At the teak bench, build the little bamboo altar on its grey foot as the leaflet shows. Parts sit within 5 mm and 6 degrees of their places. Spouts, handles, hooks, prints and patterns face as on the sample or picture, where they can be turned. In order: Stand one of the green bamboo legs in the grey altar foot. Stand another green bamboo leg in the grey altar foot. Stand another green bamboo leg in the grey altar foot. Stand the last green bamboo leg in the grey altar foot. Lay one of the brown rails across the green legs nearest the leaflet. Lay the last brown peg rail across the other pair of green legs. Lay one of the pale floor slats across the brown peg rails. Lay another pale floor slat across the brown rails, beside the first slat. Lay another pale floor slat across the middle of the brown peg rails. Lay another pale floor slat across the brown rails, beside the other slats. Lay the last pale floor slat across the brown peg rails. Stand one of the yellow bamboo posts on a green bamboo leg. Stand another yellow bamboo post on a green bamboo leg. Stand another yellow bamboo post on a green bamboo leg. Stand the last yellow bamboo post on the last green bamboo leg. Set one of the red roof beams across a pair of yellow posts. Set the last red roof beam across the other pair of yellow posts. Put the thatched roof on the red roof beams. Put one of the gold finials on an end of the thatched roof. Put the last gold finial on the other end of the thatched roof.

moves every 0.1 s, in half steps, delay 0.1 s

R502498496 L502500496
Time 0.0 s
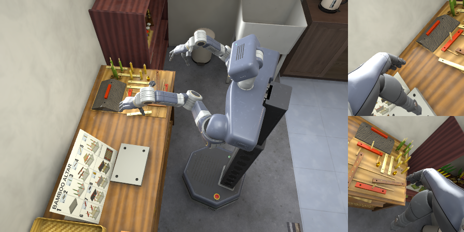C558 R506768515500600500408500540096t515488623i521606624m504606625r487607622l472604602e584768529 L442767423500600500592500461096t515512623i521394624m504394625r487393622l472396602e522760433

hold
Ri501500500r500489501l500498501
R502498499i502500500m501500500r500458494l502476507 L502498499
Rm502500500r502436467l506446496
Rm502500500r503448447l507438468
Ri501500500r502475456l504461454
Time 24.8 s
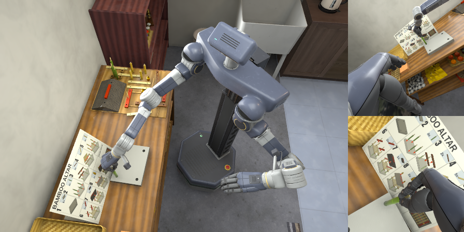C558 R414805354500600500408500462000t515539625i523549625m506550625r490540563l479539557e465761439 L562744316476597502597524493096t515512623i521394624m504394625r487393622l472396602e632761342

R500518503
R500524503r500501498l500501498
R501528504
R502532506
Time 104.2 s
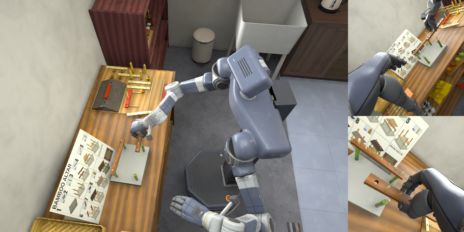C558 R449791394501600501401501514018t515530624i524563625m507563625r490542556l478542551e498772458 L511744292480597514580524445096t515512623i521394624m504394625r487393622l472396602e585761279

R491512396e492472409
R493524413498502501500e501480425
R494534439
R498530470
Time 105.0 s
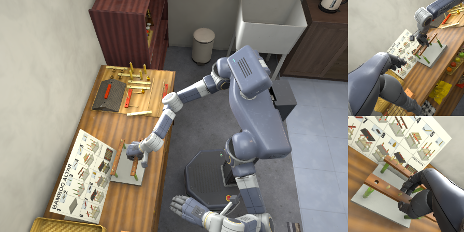C558 R445799367500600500401500517018t515530624i524563625m507563625r490542556l478542551e496767435 L511744293480597514580524445096t515512623i521394624m504394625r487393622l472396602e585761279

R501500502501502502500
hold
R503498503500500500500
hold
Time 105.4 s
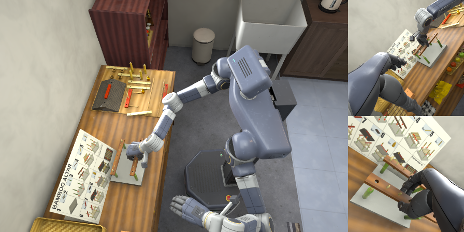C558 R445799367500600501402500518018t516530624i524563625m507563625r490543556l478542551e496767435 L511744292480597514580524445096t515512623i521394624m504394625r487393622l472396602e585761279

R503500503
R503504503498498501500
R504508505
R504512505
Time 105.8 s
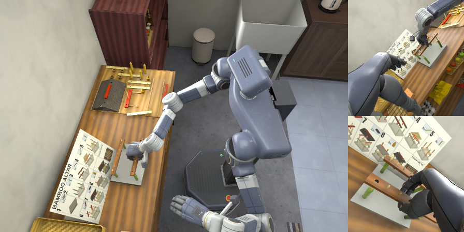C558 R445799367500600500401500517018t516530624i524563625m507563625r490543556l478542551e496767436 L511744292480597514580524445096t515512623i521394624m504394625r487393622l472396602e585761279

R503512503
R503514503498500501500
R503514503
R503514503
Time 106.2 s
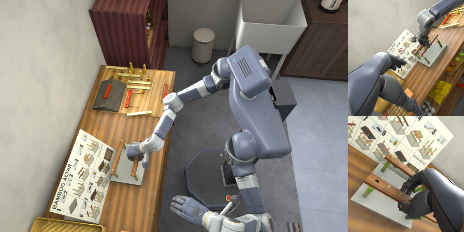C558 R446802367499600500401499516018t516530624i524563625m507563625r490543556l478542551e497769437 L511744292480597514580524445096t515512623i521394624m504394625r487393622l472396602e585761279

R503514503
R503514503
R503512503
R503506503
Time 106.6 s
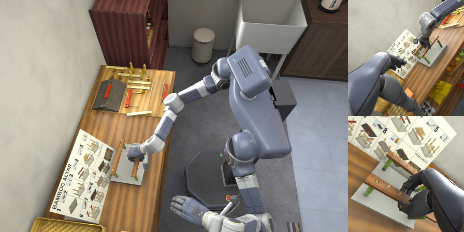C558 R446806367499600500401499516018t516530624i524563625m507563625r490543556l478542551e498771437 L511744292480597514580524445096t515512623i521394624m504394625r487393622l472396602e585761279

R503504503
hold
hold
hold
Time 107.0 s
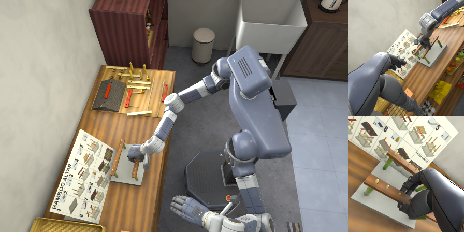C558 R446807367499600500401499516018t516530624i524563625m507563624r490543556l478542551e498771437 L511744292480597514580524445096t515512623i521394624m504394625r487393622l472396602e585761279

hold
hold
R502498506
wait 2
Rt502526491m499488495
hold
Rt501520494i498489497m499491496
Rt500507498i499496499m500497499
Rt500499500i500501500m500501500
